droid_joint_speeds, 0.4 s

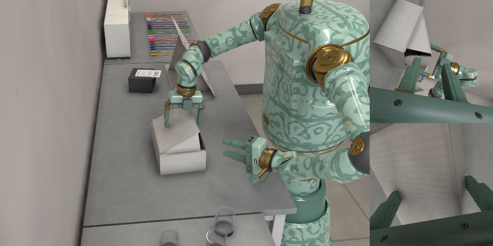R joints 69 17 -73 101 104 -126 28, 447 -31 114, 9 1 -100, -100 -4 -9, 104. L joints 66 81 -123 135 -83 -49 68, 341 192 151, 72 -69 -9, 13 1 99, 35. Torso joints 328. Base. Camera 630 1192 856, -13 -85 -51, -99 15 1

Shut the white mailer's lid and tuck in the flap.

[0.00, 0.05, 0.00, 0.22, -0.25, 0.03, 0.09, 0.05, -0.02, 0.00, 0.00, 0.01, 0.05, -0.02, -0.02, 0.69, 0.001, 0.000, 0.000, 0.000]
